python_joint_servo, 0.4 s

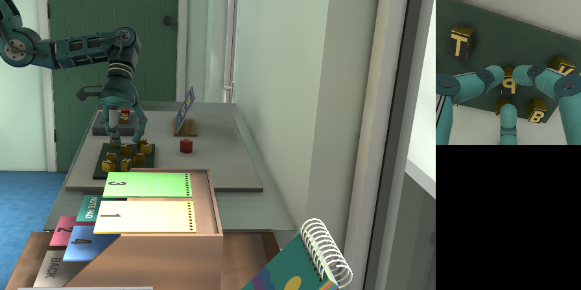R joints -20 22 80 -41 -105 -91, 491 72 65, 1 0 -100, -18 98 0, 29, tips 0 -14 153, 12 7 153, -35 20 152. Torso joints 845. Camera 1122 -1120 517, -28 90 -33, 95 31 5
arm.servo_j([-0.341, 0.378, 1.404, -0.714, -1.828, -1.586])
arm.gripper.move(0.029)
arm.move_thumb(0.000, -0.014, 0.153)
arm.move_index(0.012, 0.007, 0.153)
arm.move_middle(-0.035, 0.020, 0.152)
torso.move(0.845)

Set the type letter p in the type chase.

arm.servo_j([-0.340, 0.369, 1.351, -0.705, -1.780, -1.545])
arm.gripper.move(0.030)
arm.move_thumb(0.000, -0.014, 0.152)
arm.move_middle(-0.035, 0.021, 0.152)
